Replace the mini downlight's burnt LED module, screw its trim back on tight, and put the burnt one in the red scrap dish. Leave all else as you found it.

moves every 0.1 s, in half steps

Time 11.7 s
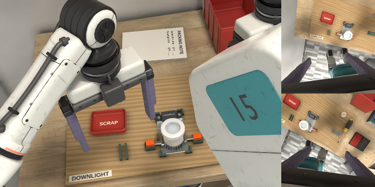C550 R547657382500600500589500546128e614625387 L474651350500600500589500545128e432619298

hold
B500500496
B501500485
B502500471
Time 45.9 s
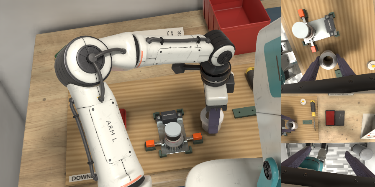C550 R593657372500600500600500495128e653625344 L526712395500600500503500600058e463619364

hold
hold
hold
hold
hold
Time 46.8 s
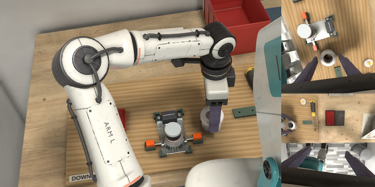C550 R593657372500600500600500495128e653625344 L526705395500600500503500600078e462617363

L487432493500500500482e483478470
L458454478e457484462
L427478465e430496453
L410492456
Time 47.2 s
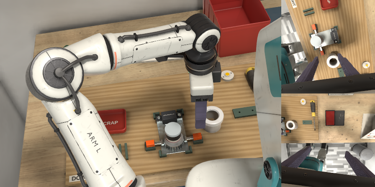C550 R593657372500600500600500495128e653625344 L515696389500600501503499600062e452614354

L412498456
L427500463e427528463
L446500473e442534479
L471502485
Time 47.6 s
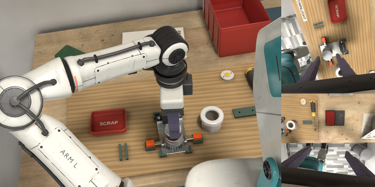C550 R593657372500600500600500495128e653625344 L500696382501600500503500600060e436620346

L490502495
hold
hold
L500510500
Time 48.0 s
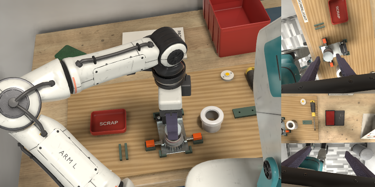C550 R593657372500600500600500495128e653625344 L500696382500600500503500600060e435621345

L500520500
L500520500
L500516500
L500510500
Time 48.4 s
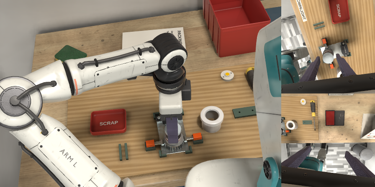C550 R593657372500600500600500495128e653625344 L500701382500600500503500600060e435622347

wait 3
L500500500500500500460
L500500500500500500460
L500500500500500500460
hold
L500500500500500500460
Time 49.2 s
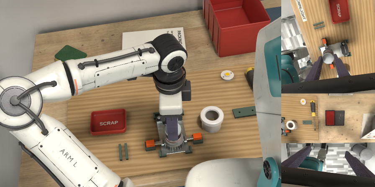C550 R593657372500600500600500495128e653625344 L500701382500600500503500600040e435622347

L500500500500500500490
L500500500500500500490
L500500500500500500490
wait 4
L500488500
L498478502
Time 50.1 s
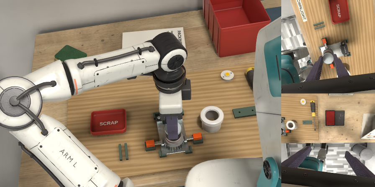C550 R593657372500600500600500495128e653625344 L500699382500600500503500600039e435622346

L485470511
L470470523
L444480541
L425496553e462546499
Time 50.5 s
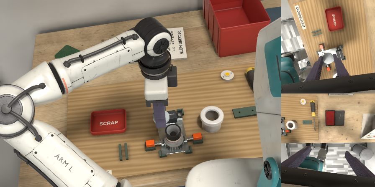C550 R593657372500600500600500495128e653625344 L491694388500600500503500600039e431624344

L420512557e464550503
L429526550e474536500
L457546530e482530502
L485566513e483540510
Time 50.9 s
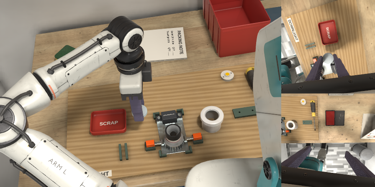C550 R593657372500600500600500495128e653625344 L479702397500600500503500600039e425634345

L498566504
L500554500
L500530498
hold
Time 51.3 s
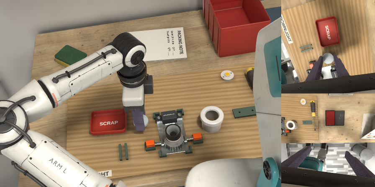C550 R593657372500600500600500495128e653625344 L479711397500600500503500600039e423639347

hold
hold
L500512500
L500522500
L500524500
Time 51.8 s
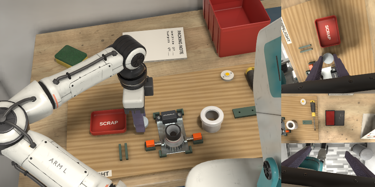C550 R593657372500600500600500495128e653625344 L479713397500600500503500600039e423640347

L500518500
L500510500
L500504500500500500519
hold
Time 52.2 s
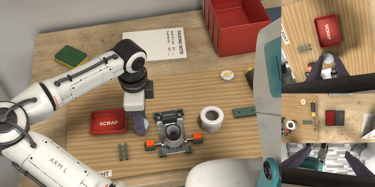C550 R593657372500600500600500495128e653625344 L479716397500600500503500600039e423641348

hold
hold
hold
hold
L500472502
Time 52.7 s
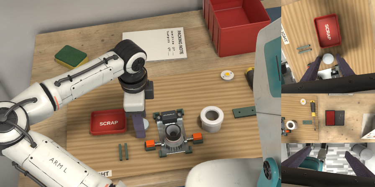C550 R593657372500600500600500495128e653625344 L479716397500600500503500600058e423641348

L500444502
L502430498
L509432493500500500505e509472491
L530448479
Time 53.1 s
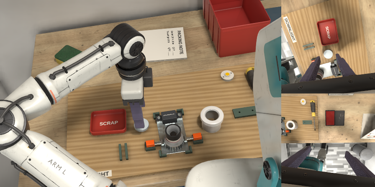C550 R593657372500600500600500495128e653625344 L479703397500600500503500600058e424637346

L554468461
L573486448
L577496445498500500497
L565500452
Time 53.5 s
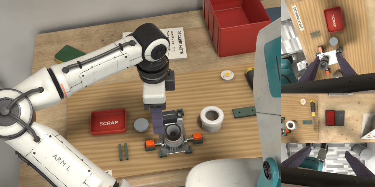C550 R593657372500600500600500495128e653625344 L493698386499600500503500600063e429630348

L547500464e522476506
L524502480500500498500
L509502495
hold
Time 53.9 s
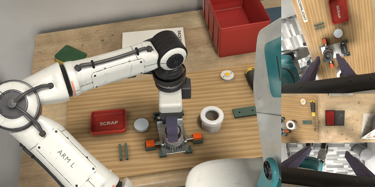C550 R593657372500600500600500495128e653625344 L500698382500600500503500600060e432627349

hold
hold
hold
L500514500
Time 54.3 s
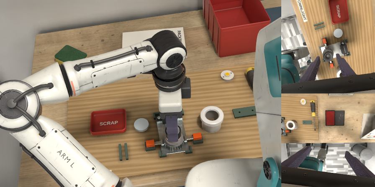C550 R593657372500600500600500495128e653625344 L500699382500600500503500600060e432627349

L500526500
L500528500
L500522502
L500512500
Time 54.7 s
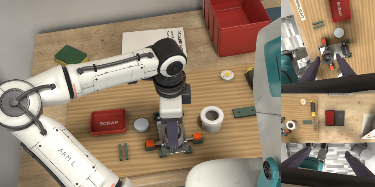C550 R593657372500600500600500495128e653625344 L500704382500600500503500600060e432629351

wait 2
L500500500500500500460
L500500500500500500460
L500500500500500500460
hold
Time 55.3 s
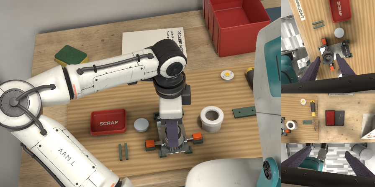C550 R593657372500600500600500495128e653625344 L500704382500600500503500600047e432629351

L500500500500500500460
L500500500500500500461
hold
hold
L500490500
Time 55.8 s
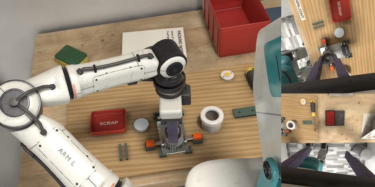C550 R593657372500600500600500495128e653625344 L500704382500600500503500600038e432629351

L500478502
L505470512
L514470527
L523482554
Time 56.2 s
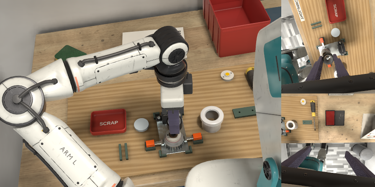C550 R593657372500600500600500495128e653625344 L502698386500600500503500600038e434627351

L533494577e552488543
L538500588e560490548
L538502590e560498548
L536506588e558506545
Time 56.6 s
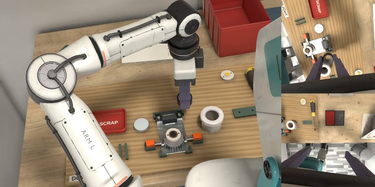C550 R593657372500600500600500495128e653625344 L510698405500600499503501600038e447626362

L533514581
L523534556
L511552529
L503556510
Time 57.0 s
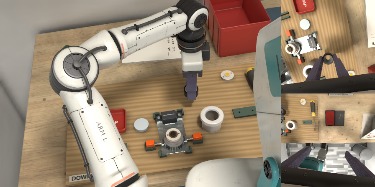C550 R593657372500600500600500495128e653625344 L514706415500600499503501600038e455630370

L500548502
L500526500
hold
L500500500
hold
L500502500
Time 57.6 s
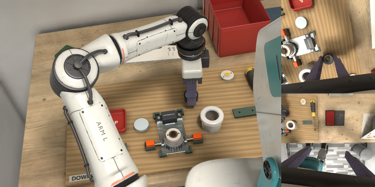C550 R593657372500600500600500495128e653625344 L514711415500600500503500600038e455632371

L500510500
L500520500
L500522500e502502502
L500518500
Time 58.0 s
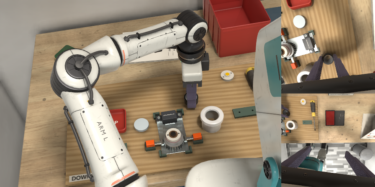C550 R593657372500600500600500495128e653625344 L514715415500600500503500600038e455633372

L500510500
L500504500500500500520
hold
hold
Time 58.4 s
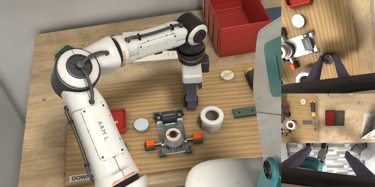C550 R593657372500600500600500495128e653625344 L514716415500600500503500600045e455633372

hold
hold
hold
L500476500
L500452498
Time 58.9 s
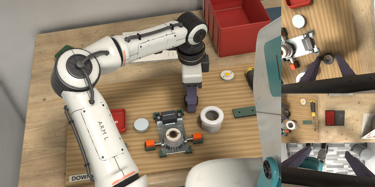C550 R593657372500600500600500495128e653625344 L514714416500600500503500600058e455633371

L499440494
L491442483
L482460458
L470482431e454480458
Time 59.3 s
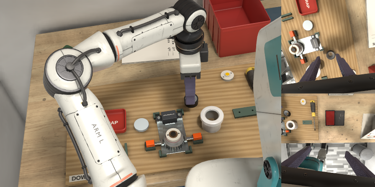C550 R593657372500600500600500495128e653625344 L512703411500600500503500600058e451629367

L463494416
L464498412
L464500414
L465500420
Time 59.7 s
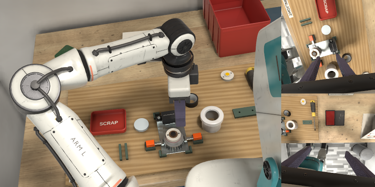C550 R593657372500600500600500495128e653625344 L504702392500600501503499600058e438627356

L472500435
L480502454e476500472
L490502475
hold
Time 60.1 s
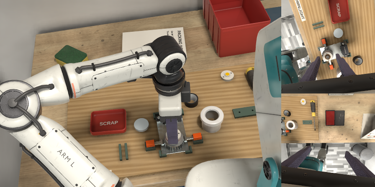C550 R593657372500600500600500495128e653625344 L500702382500600501503499600058e432628349

hold
hold
L500512500
L500524500
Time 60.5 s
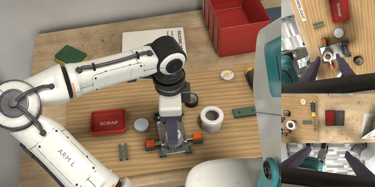C550 R593657372500600500600500495128e653625344 L500703382500600500503500600058e432628350

L500526500
L500520500
L502510500
hold
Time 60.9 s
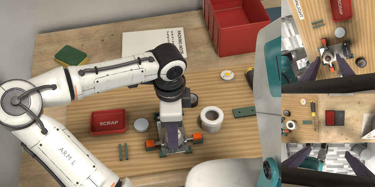C550 R593657372500600500600500495128e653625344 L500707382500600500503500600058e432629351

L500500500
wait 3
L500500500500500500460
L500498500500500500460
L500498500500500500460
hold
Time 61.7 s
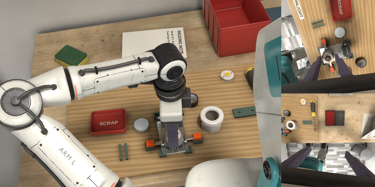C550 R593657372500600500600500495128e653625344 L500707382500600500503500600039e432629351

L500500500500500500461
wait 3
L500498500
hold
hold
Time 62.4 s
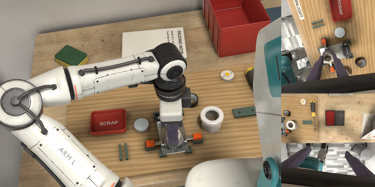C550 R593657372500600500600500495128e653625344 L500707382500600500503500600036e432629351

L500498500
hold
hold
L500498500
L500496500
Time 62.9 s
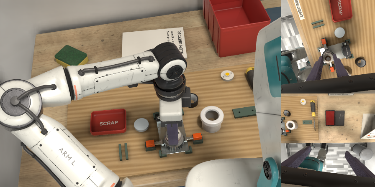C550 R593657372500600500600500495128e653625344 L500706382500600500503500600036e432629351

L500494500
hold
hold
hold
L500506500
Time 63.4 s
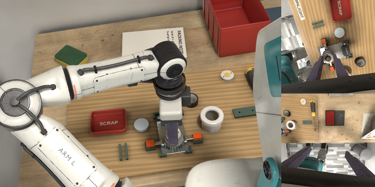C550 R593657372500600500600500495128e653625344 L500706382500600500503500600036e432629351

L500510500
hold
L500502500500500500514
L500500500500500500512
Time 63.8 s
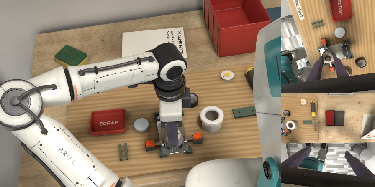C550 R593657372500600500600500495128e653625344 L500707382500600500503500600036e432629351

hold
hold
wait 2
L500502500
hold
